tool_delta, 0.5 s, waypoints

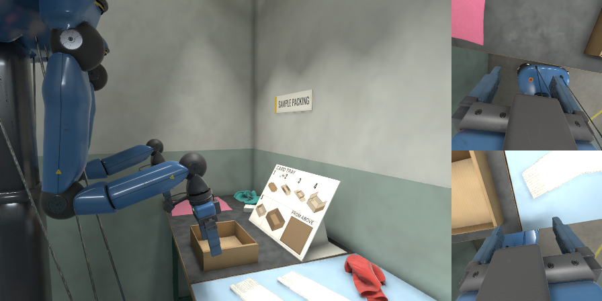R -43 330 729, 20 98 6, 31 0 -95, 94. L -263 317 1178, 20 98 7, 31 1 -95, 94. Base. Camera 462, 0 10 100, 100 1 0

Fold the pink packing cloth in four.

R502496501499500500500 L502496503499500500500 B554597541
